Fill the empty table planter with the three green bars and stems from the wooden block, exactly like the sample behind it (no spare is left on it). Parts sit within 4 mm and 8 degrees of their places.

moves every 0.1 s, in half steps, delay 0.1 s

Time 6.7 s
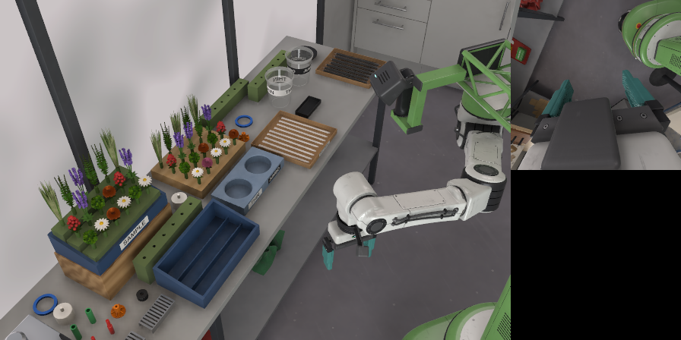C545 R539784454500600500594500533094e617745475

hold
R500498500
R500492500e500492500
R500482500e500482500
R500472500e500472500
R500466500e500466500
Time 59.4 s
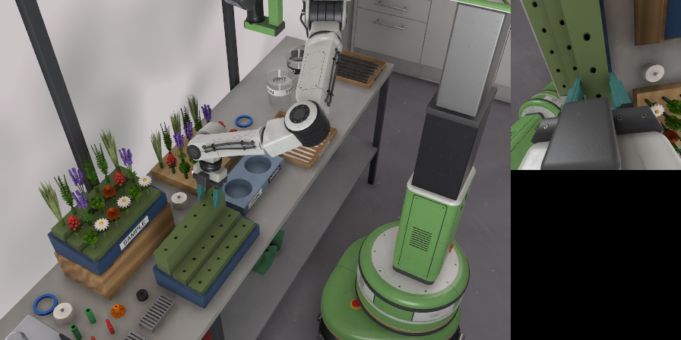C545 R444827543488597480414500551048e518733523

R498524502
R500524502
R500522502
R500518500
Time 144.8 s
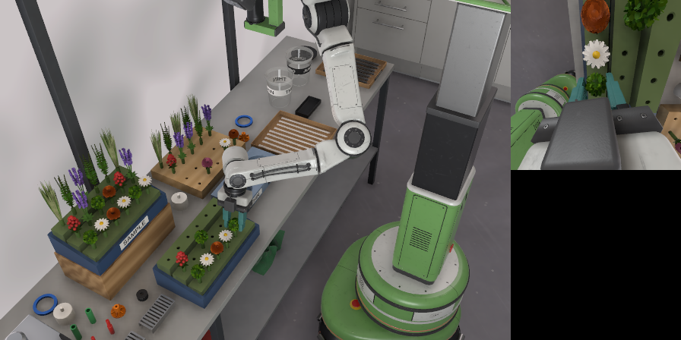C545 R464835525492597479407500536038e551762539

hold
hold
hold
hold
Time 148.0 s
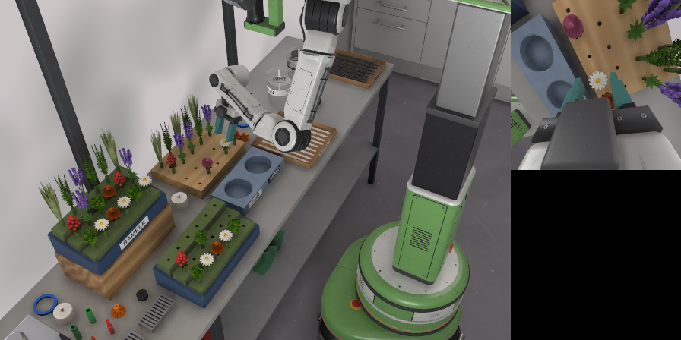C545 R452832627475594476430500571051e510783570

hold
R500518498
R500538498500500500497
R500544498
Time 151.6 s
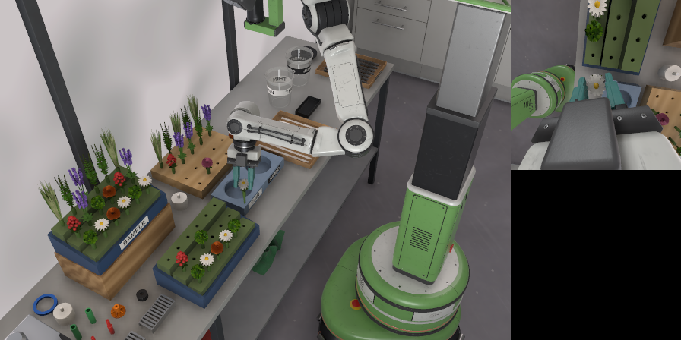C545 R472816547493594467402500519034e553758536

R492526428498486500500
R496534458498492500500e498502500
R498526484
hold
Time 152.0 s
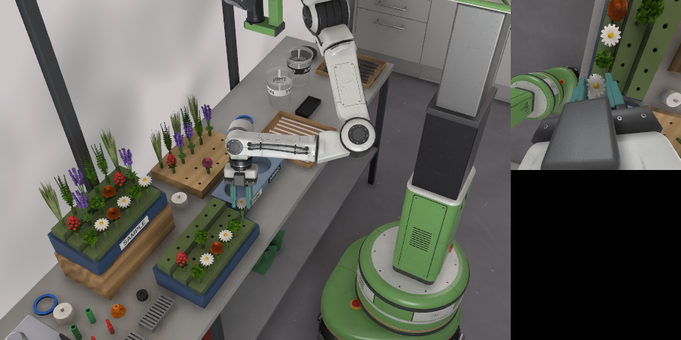C545 R470822533497594466400500510034e554757536

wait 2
R500500500
hold
R500504502
R503506506
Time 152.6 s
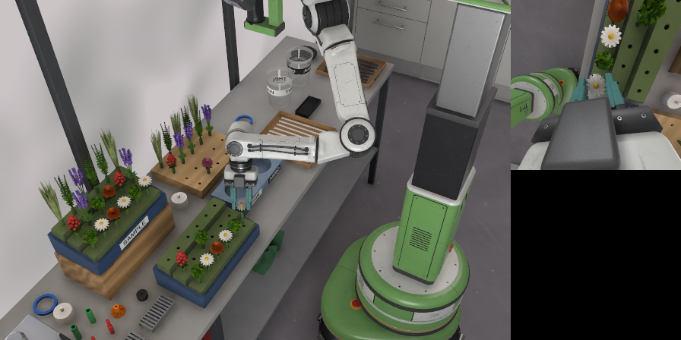C545 R470822533496594466401500510034e553757536

R503508506
R502508504
R500510502
R500510502
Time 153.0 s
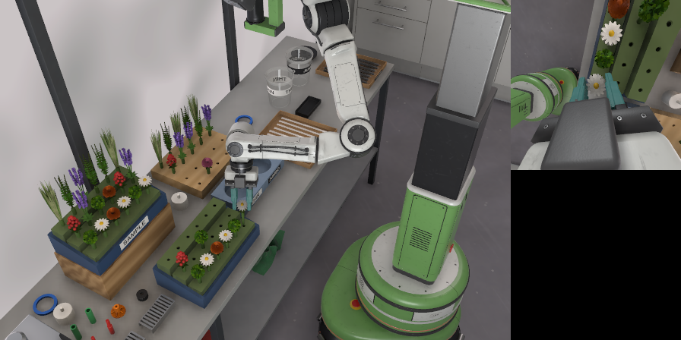C545 R471824534496594466401500510034e554758536

R500510500
R500510500
R500512500
R500512500
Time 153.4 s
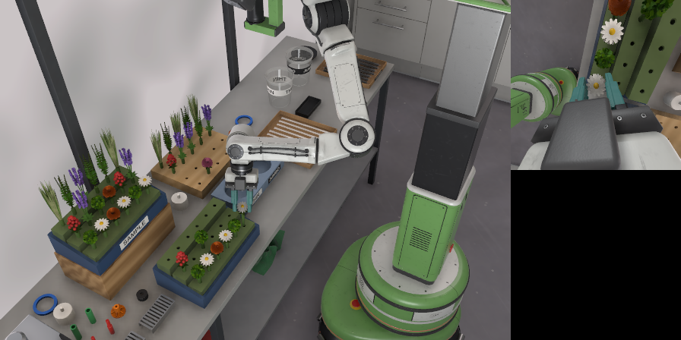C545 R471826534496594466401500510034e554759537

R502510500
R500510500
R500510500
R500510502
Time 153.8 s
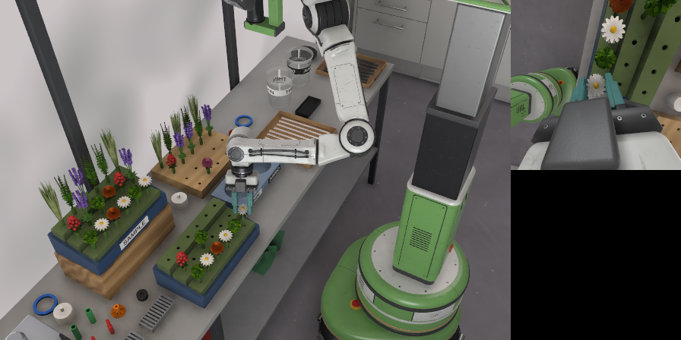C545 R471829534497594466401500510034e554760538

R500510502
R500512500
R500512500
R502510500
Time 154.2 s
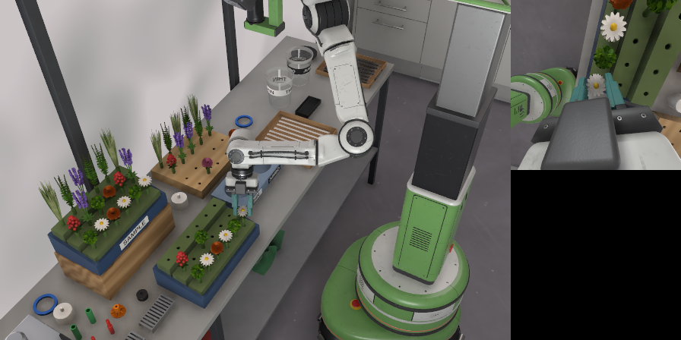C545 R471831534496594466401500510034e553761538

R500510500
R500510500
R500510500
R500510500500500500513
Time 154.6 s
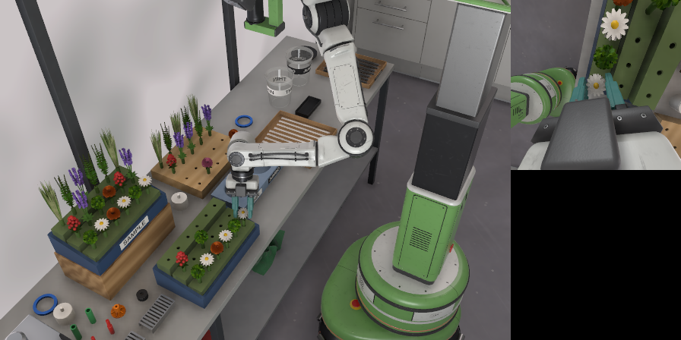C545 R471834534496594466401500510034e553761539

hold
hold
hold
hold
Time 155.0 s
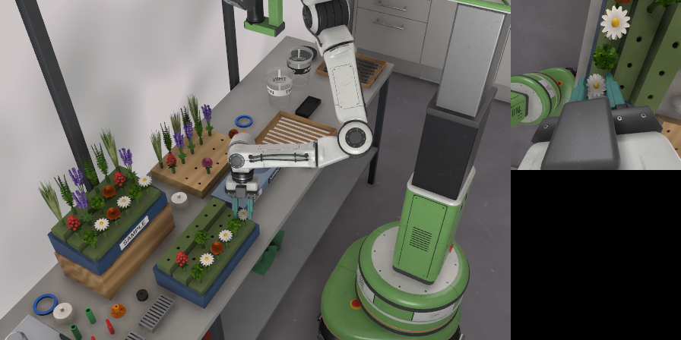C545 R471835534496594466401500510040e553762539

hold
hold
hold
hold
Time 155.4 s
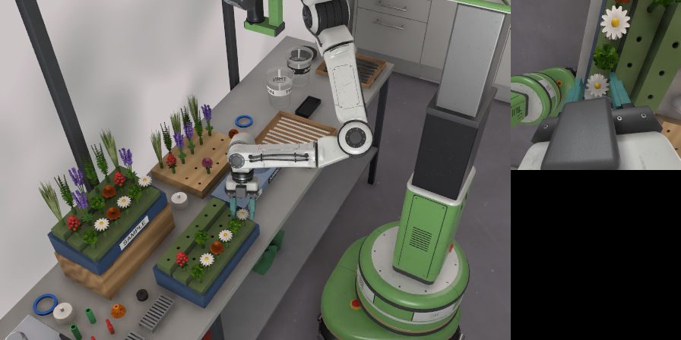C545 R471835534496594466401500510047e553762539

R500474500
R500448504
R498444520500508500500
R494460541500518500500e497482486
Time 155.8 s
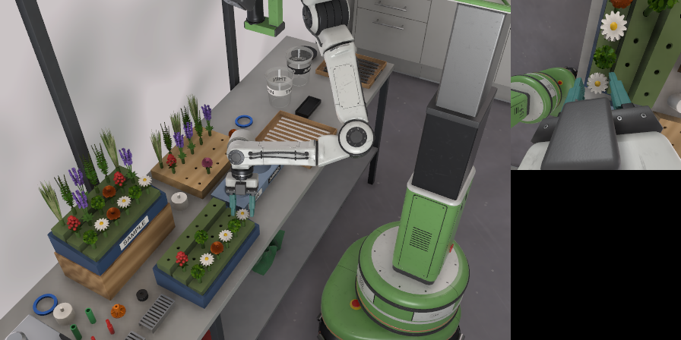C545 R471830535496594466401500510047e554760538

R491480565500528500500e491488489
R489494584500534500500
R488502594500538500500
R488504594502538500500
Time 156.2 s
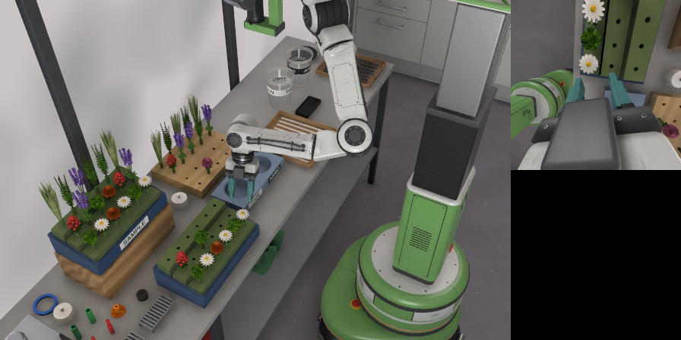C545 R469824545491594467403500525047e552758536

R488506594502538500500
R488506596500538500500
R488504596500538500500
R488504596500538500500
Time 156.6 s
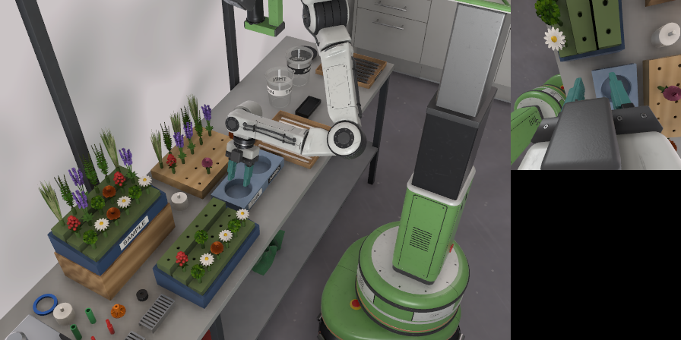C545 R467825564483594471413500550047e546760537

R488504596500538500500
R488504596500538500500
R488504594500538500500
R490504594502538500500
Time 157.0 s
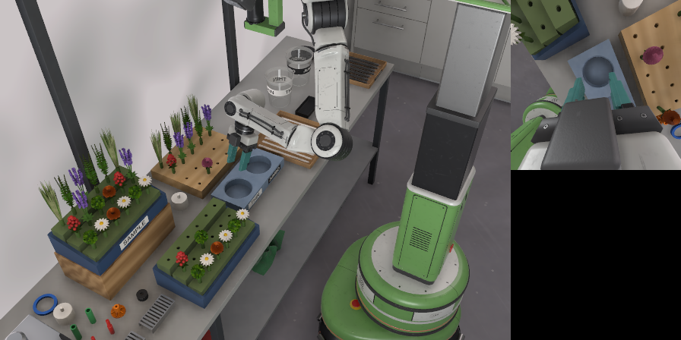C545 R464826586474594477433500574047e535763539

R490504596502538500500
R488504596500538500500
R488504598500538500500
R490504596500538500500
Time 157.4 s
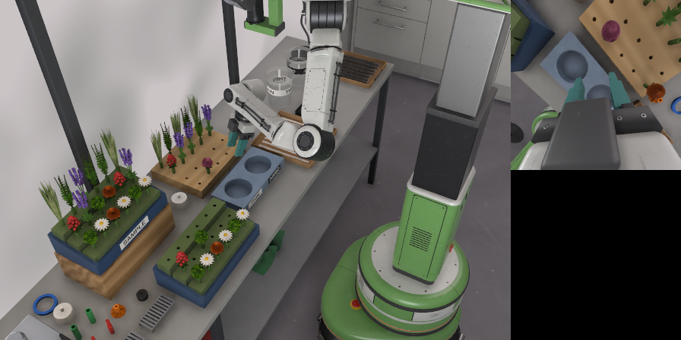C545 R462827606469594485456500590047e523767544

R490504596500538500500
R490504596500538500500
R492504591500538500500
R493504583502534500500
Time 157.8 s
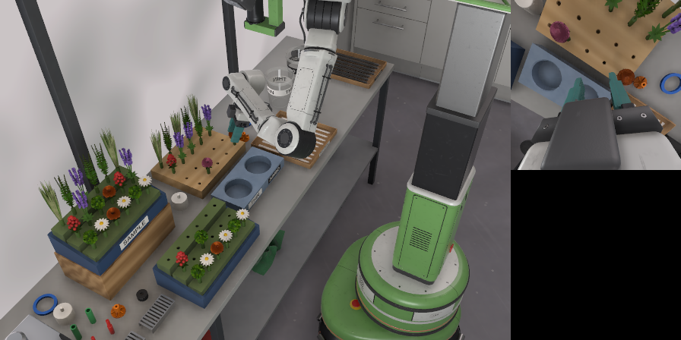C545 R460828626467594493482500598047e511772552

R494512561502524500500
R496518539500514500500
R498514516500508502500
R501504506
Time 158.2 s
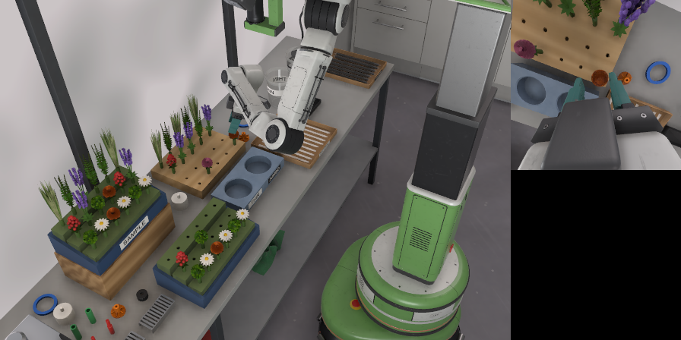C545 R459831640466594500500500600047e504774560

hold
R500500500
hold
R500508500
